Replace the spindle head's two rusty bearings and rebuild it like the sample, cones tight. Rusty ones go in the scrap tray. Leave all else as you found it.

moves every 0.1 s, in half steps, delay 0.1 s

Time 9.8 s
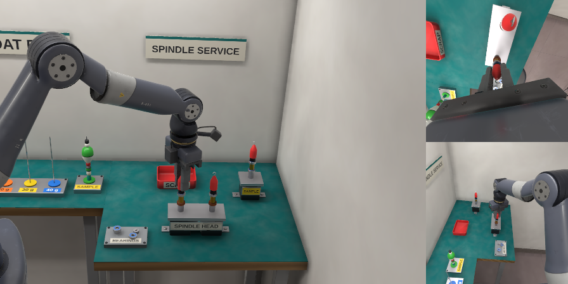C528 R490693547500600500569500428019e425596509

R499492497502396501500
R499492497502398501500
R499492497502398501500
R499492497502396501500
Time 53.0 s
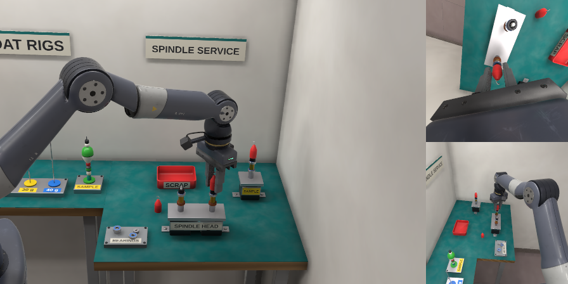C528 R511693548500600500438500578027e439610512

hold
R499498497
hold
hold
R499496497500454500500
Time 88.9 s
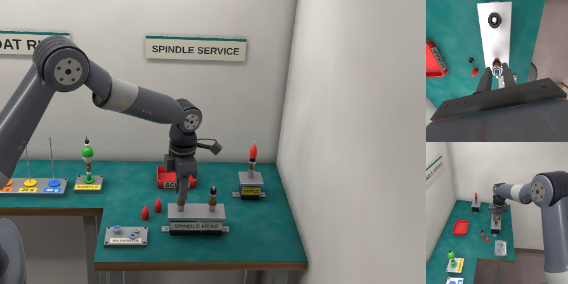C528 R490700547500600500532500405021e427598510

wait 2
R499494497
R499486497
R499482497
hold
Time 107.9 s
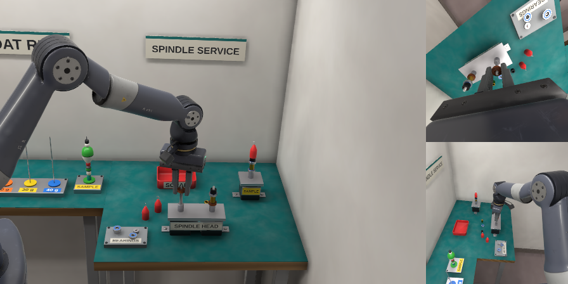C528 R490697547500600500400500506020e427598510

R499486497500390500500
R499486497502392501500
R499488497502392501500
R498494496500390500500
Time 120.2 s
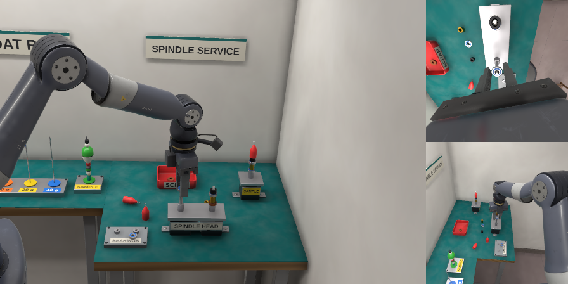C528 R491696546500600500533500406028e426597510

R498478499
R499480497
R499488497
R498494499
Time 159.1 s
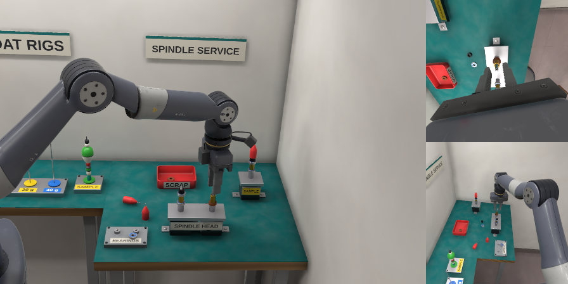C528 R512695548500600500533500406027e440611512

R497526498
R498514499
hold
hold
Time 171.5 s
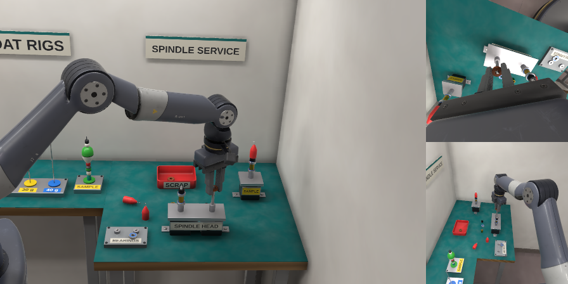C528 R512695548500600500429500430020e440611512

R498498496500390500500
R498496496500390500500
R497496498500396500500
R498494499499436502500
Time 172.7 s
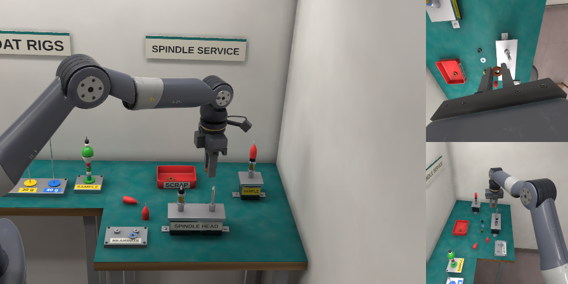C528 R507687558500600500529500404020e437610516

R459510590500506500500
R460510588501508498500
R461510591501508498500
R462512589500508500500
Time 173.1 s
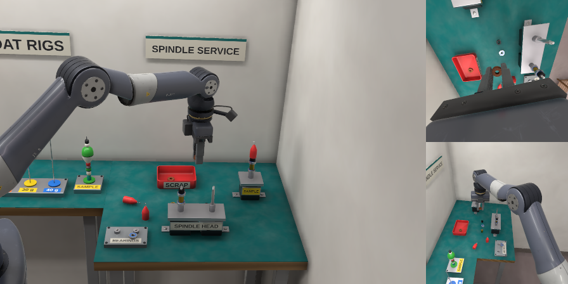C528 R499690579500600500524500403020e434615527

R461520586502508501500
R462534580502510501500
R468550572501510498500
R476568554501508498500
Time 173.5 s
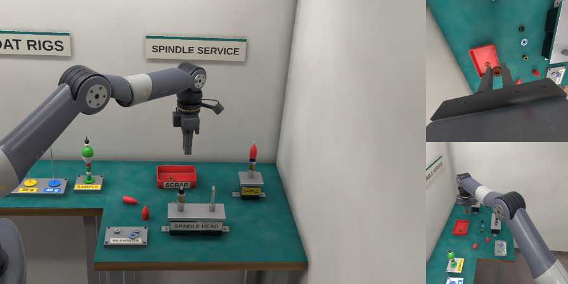C528 R491695598500600500517500402020e432625538

R482578536502508501500
R491570518502506501500
R494552506
R498532499501502498500
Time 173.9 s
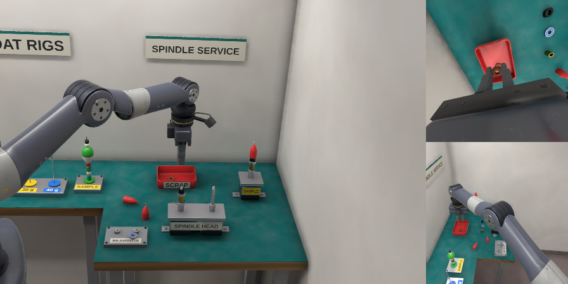C528 R487710607500600500512500401020e432637545

R499516497
hold
R499500497
hold
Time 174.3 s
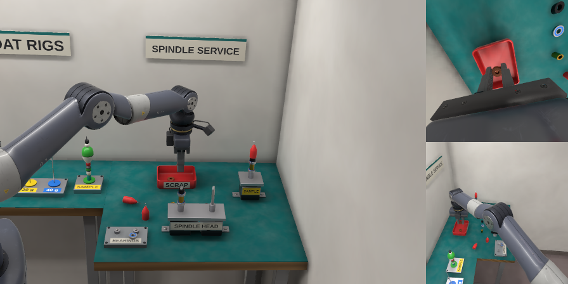C528 R487716608500600500511500401020e432638545

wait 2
R499502497
R499510497499500502500
R499524497
R499536497
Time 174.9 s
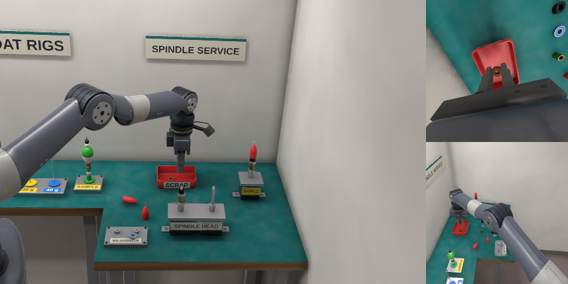C528 R487717608500600500511500401020e433639546

R498536496
R498530496
R499518497
R499508497
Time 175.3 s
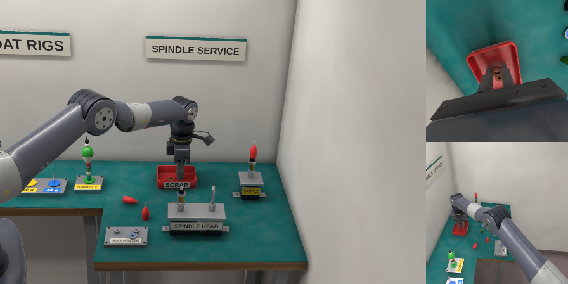C528 R487725607499600500511500401020e433643546

hold
R499498497500500500510
R498496499500500500509
hold
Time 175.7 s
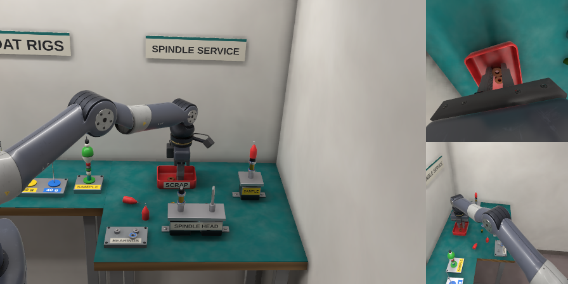C528 R487726607499600500511500401021e434644547

R499498497
hold
hold
hold
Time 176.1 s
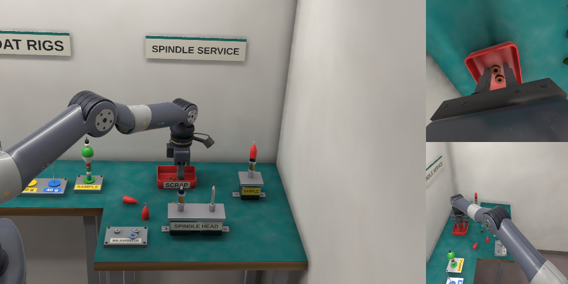C528 R487726607499600500511500401029e434644547

R498490499
R498480499
R498462499
R499448494
R494442482500490500500
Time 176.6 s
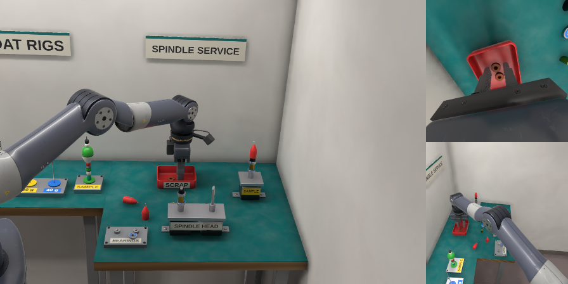C528 R487722607499600500511500401029e433642546

R487446464500478500500
R480466441502472501500
R473486422502468501500
R468496410500468500500
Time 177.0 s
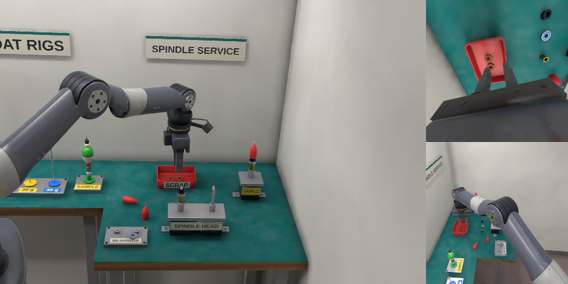C528 R484712600499600500524500403029e431627541

R464496405500468500500
R463496400500468500500
R465498401500468500503
R465498401499468502500
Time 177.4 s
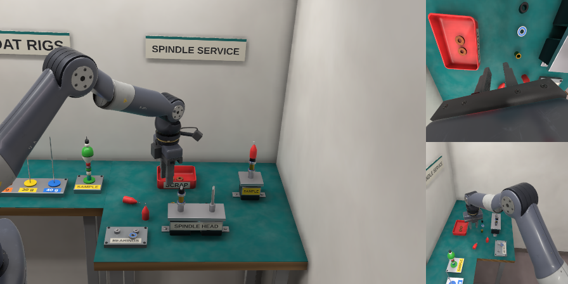C528 R477711580500600500547500412029e426609529

R465498401499468502500
R464496403500468500500
R464496403500470500500
R465498401500470500500
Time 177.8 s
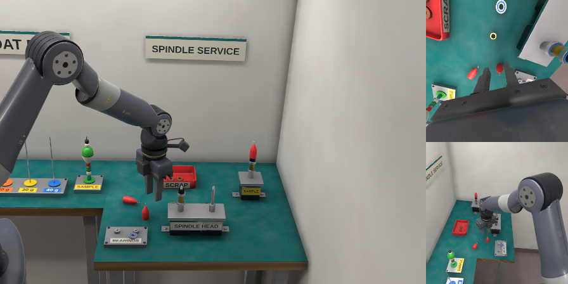C528 R470711559500600501567501426032e421598518

R465500404499468502500
R469502417497468501500
R476506436498470499500
R485520456500476500500
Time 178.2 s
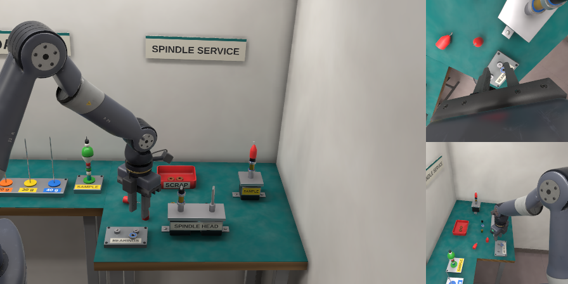C528 R462712539500600500583500444032e416590508

R491532473500484500500
R496528488500490500500
R498518496
hold
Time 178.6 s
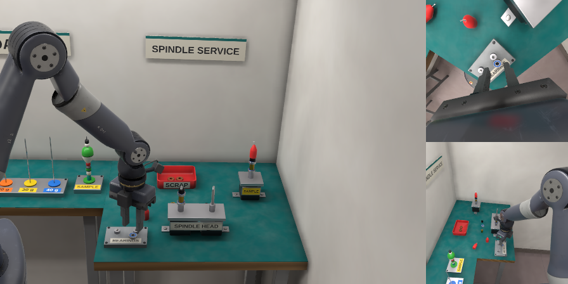C528 R460717533500600500590500456032e418591506

hold
hold
R499508497
R499520497
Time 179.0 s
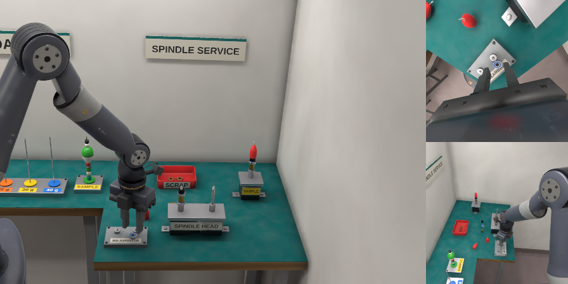C528 R460718533500600500590500456032e418591507

R499530497
R500534500
R500524500
R498510499
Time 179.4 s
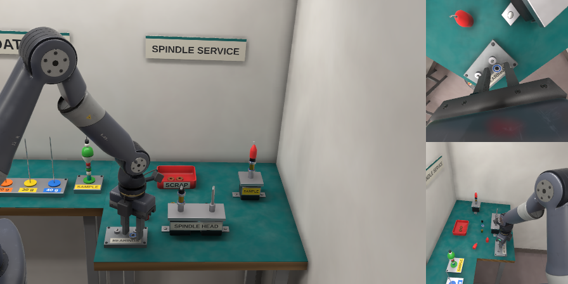C528 R460724533500600500590500456032e422594509

hold
R498508499499500502468
hold
hold
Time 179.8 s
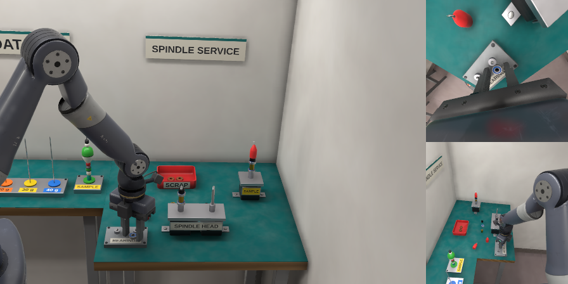C528 R460725533500600500590500456023e422595509

R498508499
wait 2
R498502499
R498496499
R498484499
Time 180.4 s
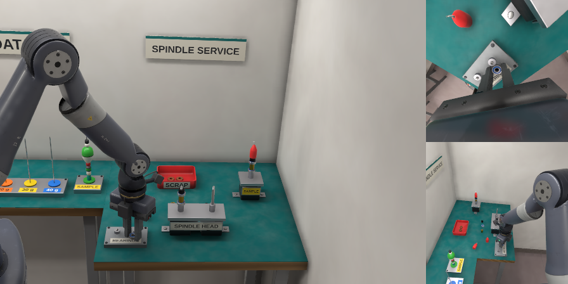C528 R460725533500600500590500456021e422595509

R500466500500502500500
R504438500500512500500
R511412502500522500500
R523398505500528500500
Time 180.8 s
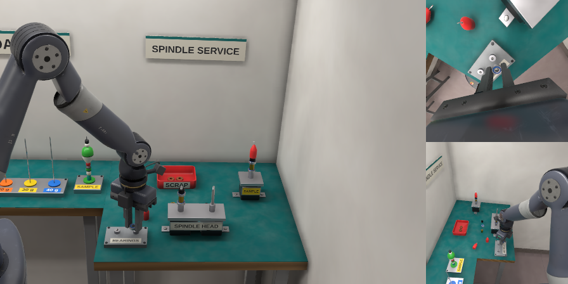C528 R461715533500600500587500451021e418591507

R536400510500530500500
R552414515500530500500
R566428519500532500500
R580444523500534500500
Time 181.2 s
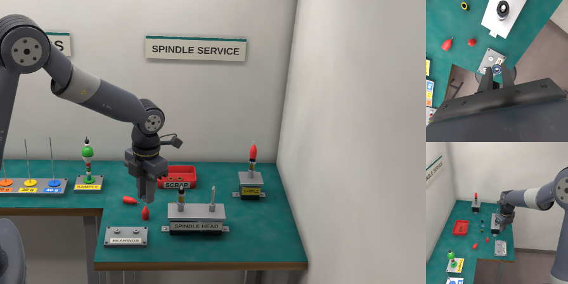C528 R470694536500600500574500432021e411586501

R590456525500536500500
R600468529500534500500
R603478531500530500500
R603484531499528497500
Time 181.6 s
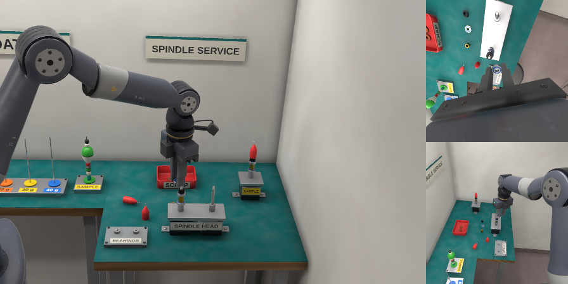C528 R490685542499600500554500416021e421592505

R600486529499528497500
R578496522501524498500
R553506514501518498500
R525510506501512498500
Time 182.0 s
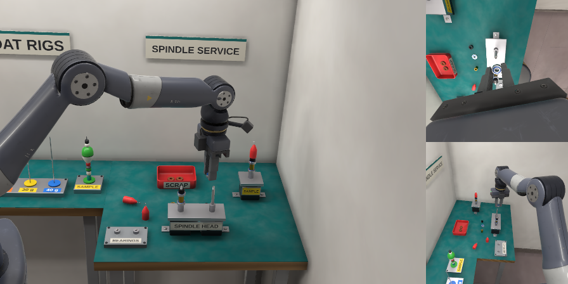C528 R510684547499600499536500407021e435605510

R506512501
R500508500
R498502499
hold
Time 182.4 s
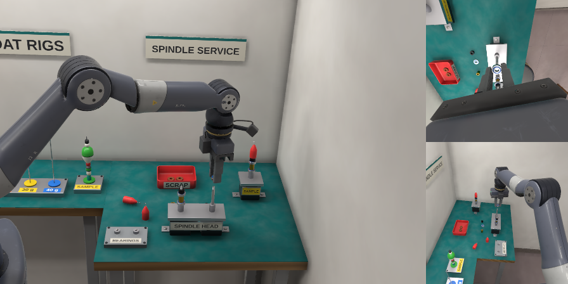C528 R512686548499600500533500406021e438609511

hold
R497508498
R497520498
R497528498
R498530499
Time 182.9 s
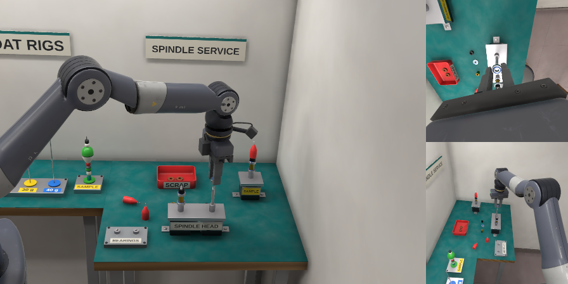C528 R511689548499600500533500406021e439610512

R498528499
R499524497
R499516497
R499508497501500498510
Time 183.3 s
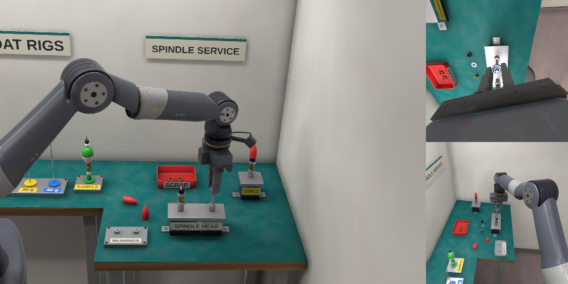C528 R511695548499600500533500406021e440611512

R499508497500500500507
hold
hold
R498494499
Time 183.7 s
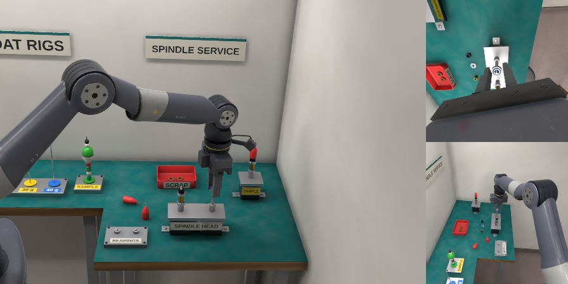C528 R512696548499600500533500406028e440611512

R498486499
R498480499
R498480499
R500486500
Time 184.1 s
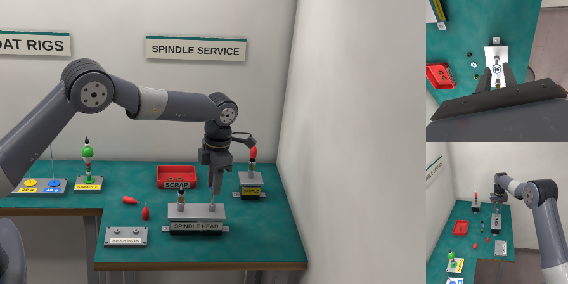C528 R511694548499600500533500406028e440611512

hold
hold
hold
R498498496501500498485
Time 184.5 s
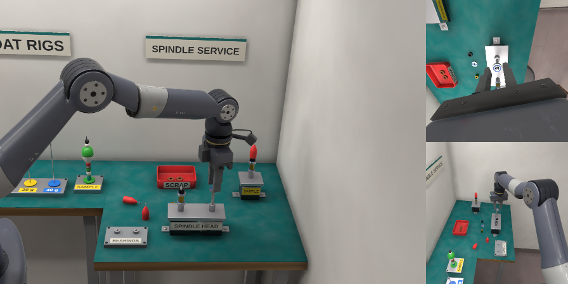C528 R512692548499600500533500406028e439610512

hold
hold
R500498500
hold
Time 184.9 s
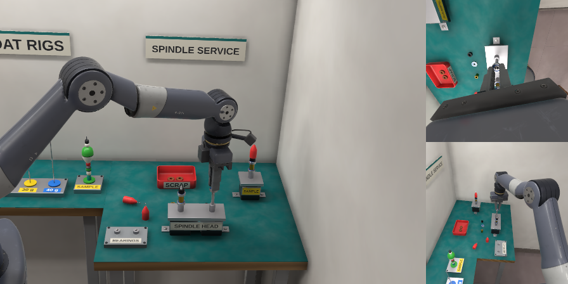C528 R511692548500600500533500406013e439610512

hold
R498502499
R499510497
R498522496
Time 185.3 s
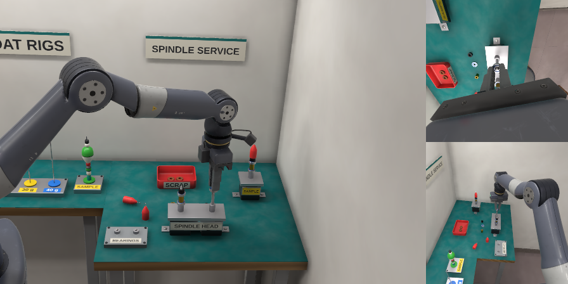C528 R512693548500600500533500406013e439610512

R498536496
R497550498
R497554498
R497552498
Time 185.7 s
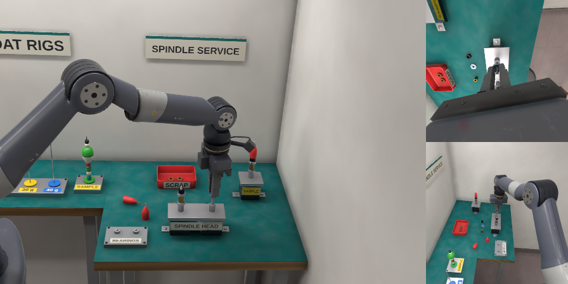C528 R512698548501600500533500406013e440611512

R498550496499500502500
R498542496
R497532498
R497530498
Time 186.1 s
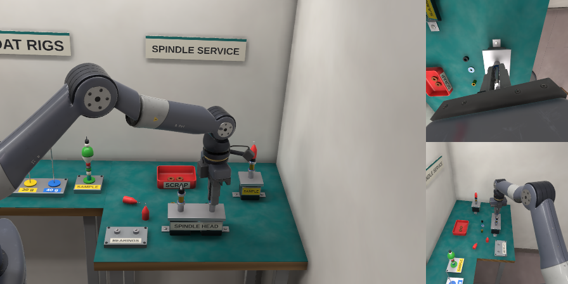C528 R512704548501600500533500406013e442614513

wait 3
R497520498
R497508498
R497482498
R497452498
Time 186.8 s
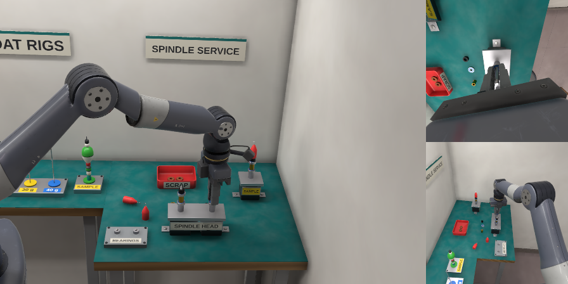C528 R512704548500600500533500406013e442614513

R499428497
R494428501500500500503
R471448520
R447472540500500500508
